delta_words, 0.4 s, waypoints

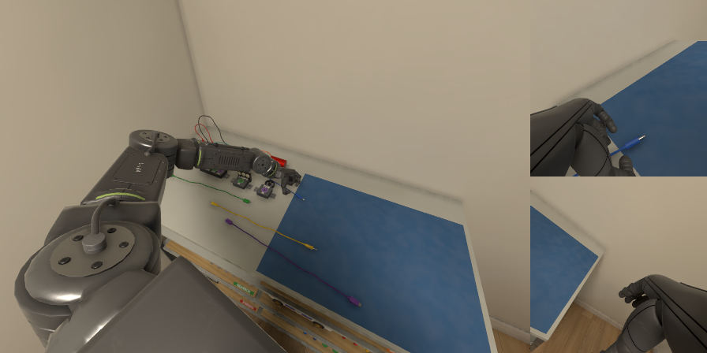R 510 312 -96, 0 100 0, 59 0 81, 81, tips 13 -10 103, 18 89 104, 3 90 105, -11 90 102, -24 88 86. L 105 570 482, 31 90 -31, -70 -1 -72, 20, tips 14 -16 91, 14 -62 91, 5 -36 63, -9 -34 56, -18 -33 50. Base. Head 37 46. Camera 622, 0 72 70, 100 0 0

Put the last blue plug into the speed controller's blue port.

R right 1 tipaway 0t500500500i500500500r500500500 L right 12 down 12 near 11 ccw 3 open 1t500500500i500500500m500500500r500500500l500500500 B500500500
